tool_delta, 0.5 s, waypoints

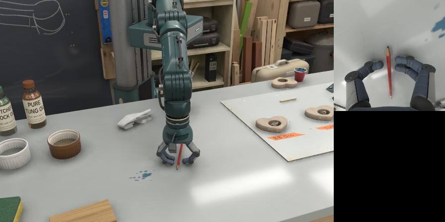R 19 550 736, 1 100 0, -99 0 14, 20, tips 0 -18 108, 10 17 108, -10 16 108. Camera 548, -1 47 88, 100 2 0

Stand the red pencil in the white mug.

R500500503500501500491t500505501i500496501m500496501
